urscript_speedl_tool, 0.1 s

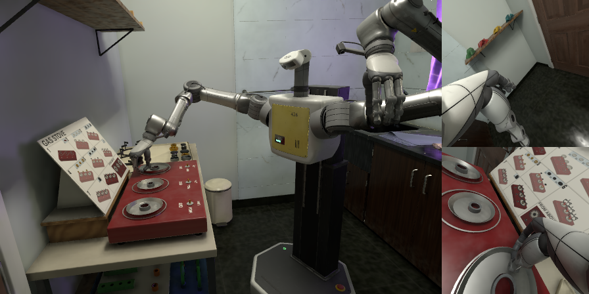R -377 446 1163, 0 100 1, -70 1 -71, 0, tips 18 42 121, 19 58 124, 7 48 67, -11 46 60. L 369 127 661, 0 100 0, 21 0 98, 104, tips 9 10 133, 25 -112 135, 6 -113 135, -11 -113 131. Base. Camera 535, -1 28 96, 100 4 0

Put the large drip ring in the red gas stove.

speedl(in_tool([-0.001, -0.004, 0.014, 0.00, 0.00, 0.00]), a=5) # right
rq_move(255) # right
set_thumb([0.000, 0.000, 0.000]) # right
set_index([0.000, 0.000, 0.000]) # right
set_middle([0.000, 0.000, 0.000]) # right
set_ring([0.000, 0.000, 0.000]) # right
speedl(in_tool([0.000, 0.000, 0.000, 0.00, 0.00, 0.00]), a=5) # left
rq_move(0) # left
set_thumb([0.000, 0.000, 0.000]) # left
set_index([0.000, 0.000, 0.000]) # left
set_middle([0.000, 0.000, 0.000]) # left
set_ring([0.000, 0.000, 0.000]) # left
set_base([0.000, 0.000, 0.00])
